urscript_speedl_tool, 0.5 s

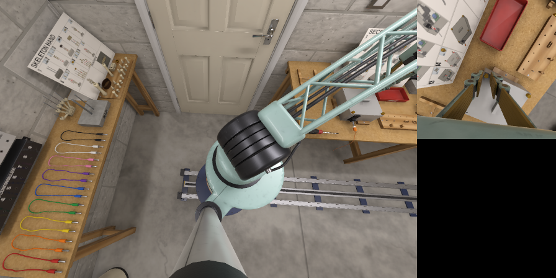R 978 701 596, 0 100 0, 27 0 -96, 23. Base. Head -45 69. Camera 1627, 0 93 36, 100 0 0

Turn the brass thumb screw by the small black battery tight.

speedl(in_tool([0.000, 0.000, 0.013, 0.00, 0.00, 0.00]), a=5)
rq_move(254)
set_base([0.000, 0.000, 0.000])
set_head([0.00, 0.00])
